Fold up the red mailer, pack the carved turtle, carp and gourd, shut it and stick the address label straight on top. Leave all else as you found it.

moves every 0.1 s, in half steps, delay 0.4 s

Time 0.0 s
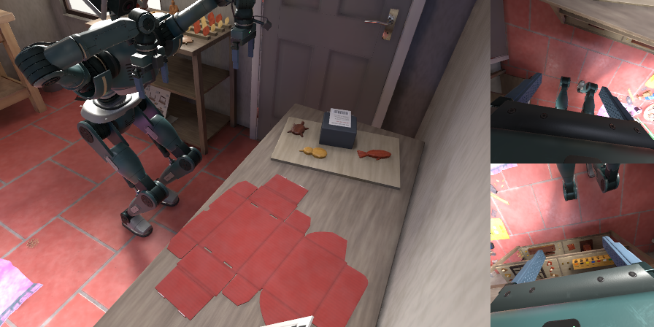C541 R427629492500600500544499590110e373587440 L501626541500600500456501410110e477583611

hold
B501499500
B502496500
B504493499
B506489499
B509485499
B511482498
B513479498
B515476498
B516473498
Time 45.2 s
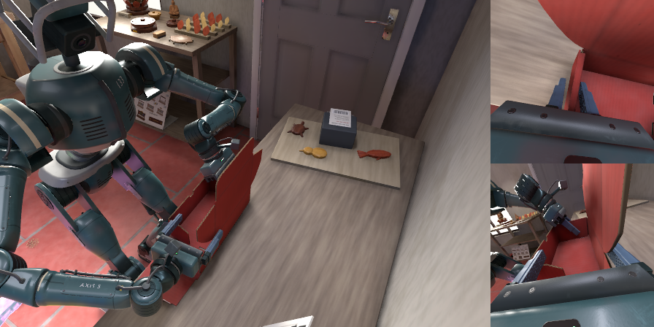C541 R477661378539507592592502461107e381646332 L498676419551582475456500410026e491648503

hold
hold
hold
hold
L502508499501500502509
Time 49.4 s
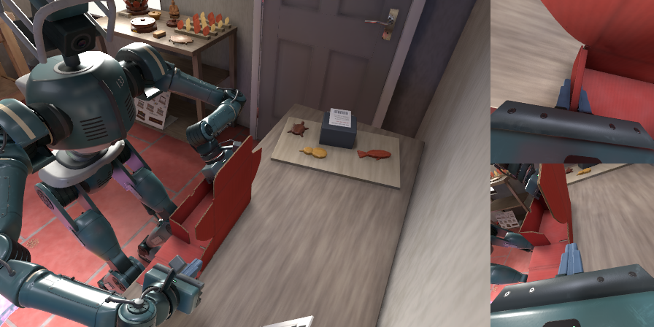C541 R482663349533552579592500461000e391631331 L499678420550583475455500410009e491648504

R449506547512506493500
R446496550519510490500
R465496559521512491500
R488498565519518490500 L504508501499496498500
R507498564517526490500
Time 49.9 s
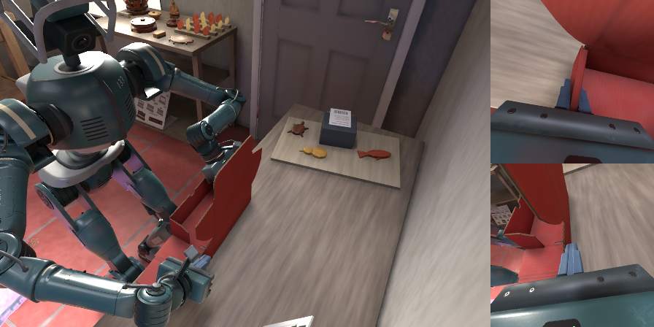C541 R478668361537548579591499459000e386634329 L499678419550583474454500411009e491648504

R526500554510532494500
R541502543502536499500
R554502530500536500500
R560502517500532498500
R545502503500520498500
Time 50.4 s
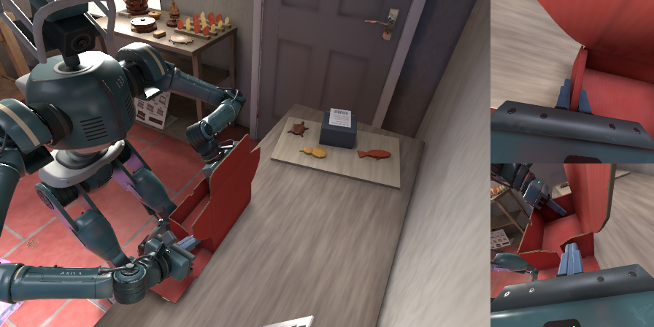C541 R479668377557535574579500439000e373639328 L499678420550583475455500411009e491648505

R523500500500508500500
R497496503
R474490506 L499506496
R451476482
R437462453e429470486
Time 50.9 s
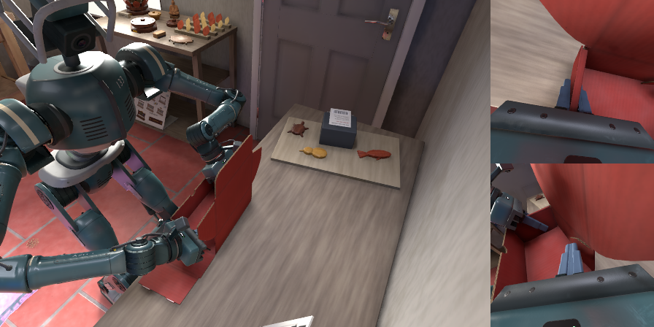C541 R489667380571534562566500425000e377638328 L499678420551583476457500410009e491648504

R431454439e420462488
R436454445e425472496
R461472466e455484499
R486492488
R500500498
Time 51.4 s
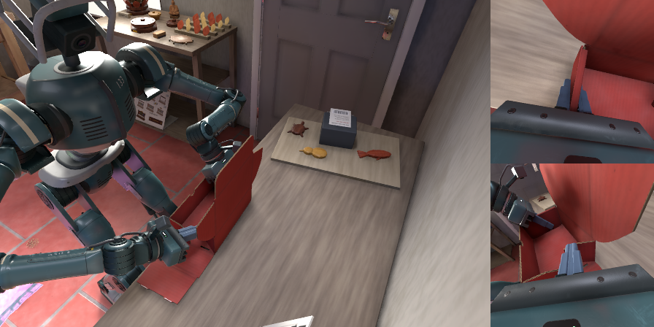C541 R475660373571534562566500425000e363632325 L499678420551583475455500410009e491648504

hold
hold
hold
hold
hold
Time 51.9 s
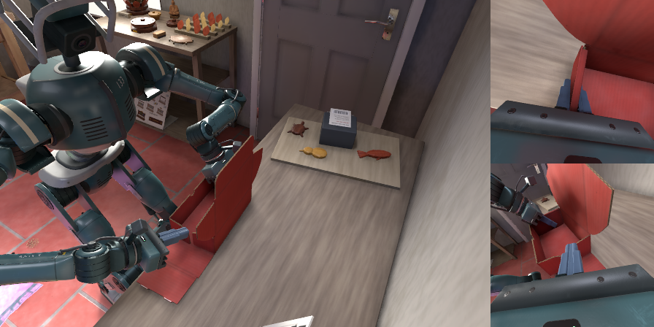C541 R470656368571534562566500425000e356629325 L499678420551583475455500410009e491648504

R502502499
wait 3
R479494503486488482500 L500504498
R457488508469476466500 L498500500499502498500
R448492510463472458500 L489500503499510498500
R451504515463472458500 L477500509499518498511
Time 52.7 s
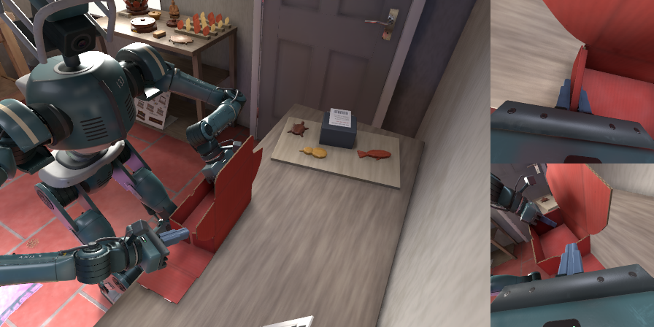C541 R470657368571534562566500425000e357630325 L499678420551583475455500410009e491648504

R452516517463472458500 L482500506500514500500
R454522517462472455500 L491502502502506500515
R454528517462472455500 L499502498504502507500
R456530518461470457500 L495500497511502515512
R458530518463470458500 L491498496512500517500
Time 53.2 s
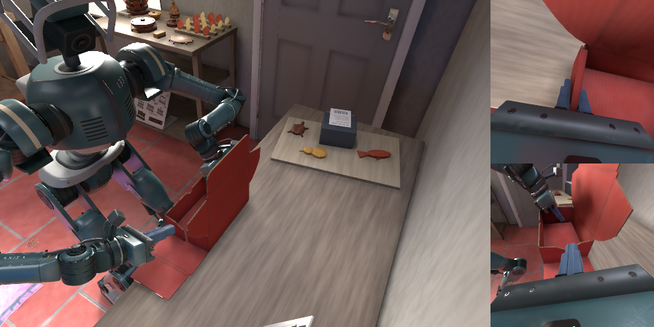C541 R459656371568530567573458445000e346631327 L496677421549582470448500414016e491648507

R456530518463472458500 L487498495514500520515
R456532518463472458500 L484500496514500520500
R459530516465474458500 L484500496512500517515
R472524512478488472500 L488502497509500513500
R486516507491502487500e479506509 L492502498506500508500
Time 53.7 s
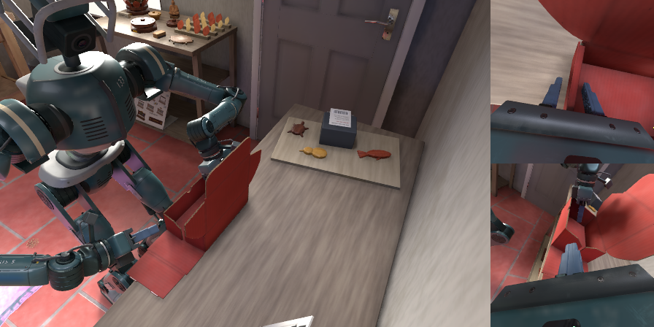C541 R447664375561529574556419485000e339631329 L494678420539589477447501415043e492646503

R493514504498508493500e476522515 L494502499505498505500
R493514504501510494500e473528518 L495502497505498505500e502490490
R493512504501510494500e472530520 L495502497505500505500
R493512504501512494500e469534523 L496502499505500505511e503488495
R495518503503522495500e461542533 L492504498506500508500e506484493
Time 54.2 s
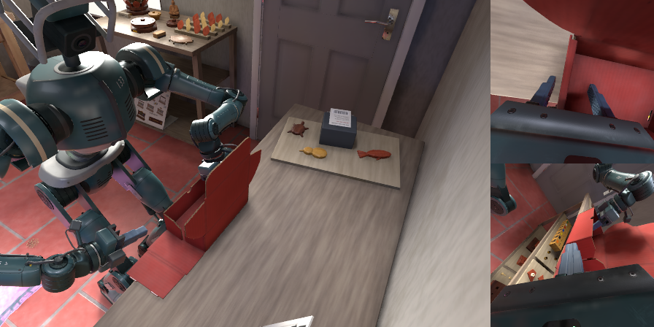C541 R440670378562529573534406508000e334632331 L491678419528595485447502415062e492645498

R498528501508534494500e451552547 L491506496508500510500e507480489
R500534500512540495500e448562561 L489506495509500513512e506482485
R504546501512540495500e454578575 L487506495511500515500e504478483
R506558501510536494500e466586586 L485508494511500515500e505476481
R504542501507522496500e481558561 L490510498508500510500e503486488
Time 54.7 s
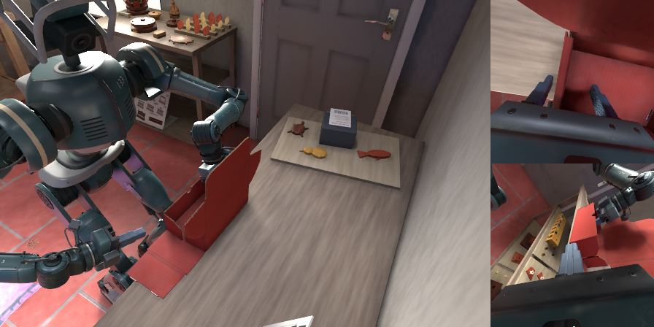C541 R438675379576522561529404499000e324643340 L489679419521597491447503415073e493641495

R502518500e494522525 L496512499
Re500502502 L500514500
R500500500500500502500 L500518500
R500500500
hold
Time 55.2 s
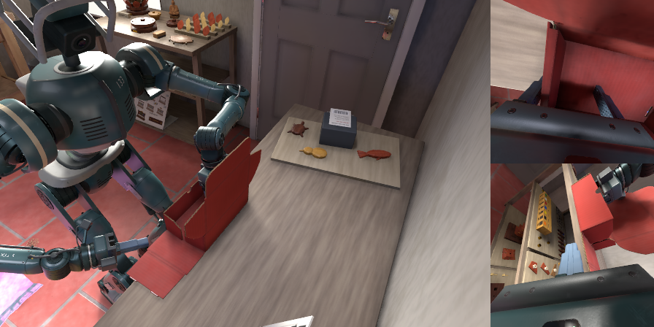C541 R439685379590515542523404484000e316659356 L486681418511599498447504415085e494637492

hold
hold
hold
hold
R514504487e509516504 L500518500
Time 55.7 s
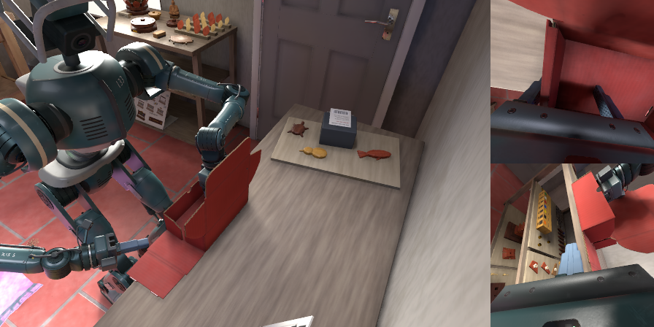C541 R439685379590516541524404485000e316658355 L486681418510599496447502415084e494638493

R525508475e521530507
R530510472e525532506
R527506474498498500500e526528504
R512482476490492498500e515512500
R499458479483484494500e505500495
R490450483477480492500e504496493
R490454481473478491513e508498492
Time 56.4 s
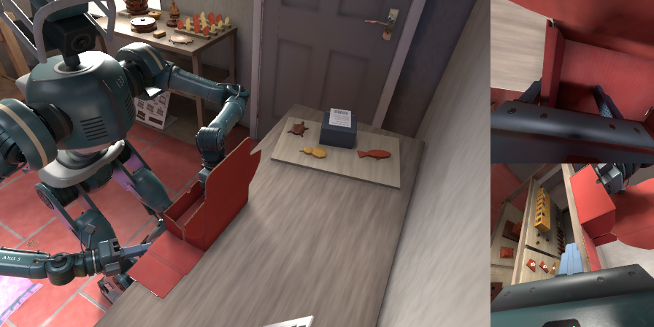C541 R444686374589516542524404485000e321664356 L486681418510599496447502415084e494638493

R497456481473478491500e517494480
R507454479475478492525
R521452481475478492500
R535452484474478489519
R548456489474478489500
